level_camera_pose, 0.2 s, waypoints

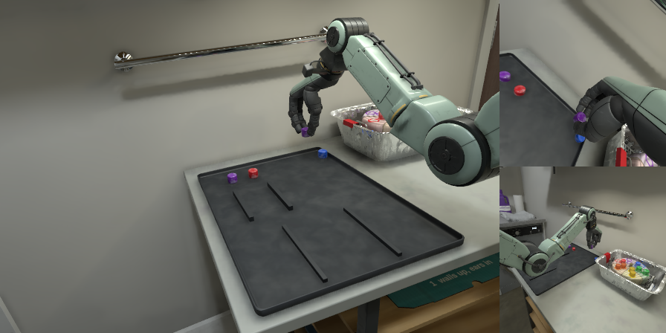R 126 280 833, -1 100 0, -47 -1 88, 19, tips 20 38 148, 30 76 149, 8 75 149, -13 50 69. Camera 386, -4 41 91, 99 10 0
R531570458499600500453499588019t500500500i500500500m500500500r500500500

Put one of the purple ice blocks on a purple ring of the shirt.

R542565463500600500453500588004t501504499i500498499m500497499r500502498
